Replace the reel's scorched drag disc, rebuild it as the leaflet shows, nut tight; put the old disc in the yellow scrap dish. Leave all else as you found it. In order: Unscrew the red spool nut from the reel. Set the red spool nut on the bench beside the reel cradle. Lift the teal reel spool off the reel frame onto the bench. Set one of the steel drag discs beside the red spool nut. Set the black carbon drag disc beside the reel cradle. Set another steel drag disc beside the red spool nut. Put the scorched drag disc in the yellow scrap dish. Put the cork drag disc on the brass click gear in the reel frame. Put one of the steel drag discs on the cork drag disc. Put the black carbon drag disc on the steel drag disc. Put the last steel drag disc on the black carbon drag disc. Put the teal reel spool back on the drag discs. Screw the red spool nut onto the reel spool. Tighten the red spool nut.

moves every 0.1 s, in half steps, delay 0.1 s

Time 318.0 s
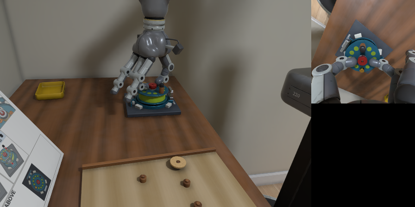C527 R501569419501600500422501437031t500471658i530620661m500526660r470621660e577437420

R501500502501604502500
R500500500501604502500r500501499
R500498500500604500500e492492477
R501500502498604501500
R501500502498604501500r500503497
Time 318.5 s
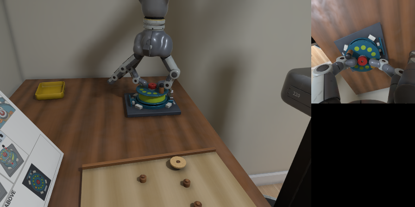C527 R501569419500600500405500532031t500472658i530625657m500526660r470622660e575434413

R502500499500604500500r500503497
R500500500500604500500
R500500500500604500500r500505496e494494476
R503498501500604500500
R502498499500604500500r500504496
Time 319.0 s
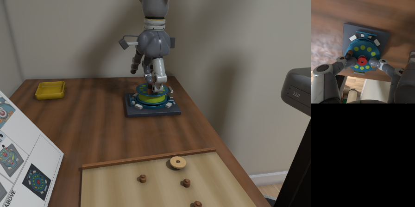C527 R501569419500600499476501597031t500472658i530625657m500526660r470623659e572432406

R501500497500602500500r500501499
R502500499502602499500e492496477
R502500499502604499500
R502500499500604500500
R499500498501604502500
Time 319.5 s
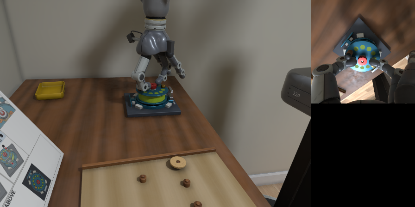C527 R502569419500600500569500572031t500472658i530625657m500526660r470625657e570431399

R499500498500604500500
R501500497500604500500e491500480
R500500500500596500500
R500500500500558500500
hold
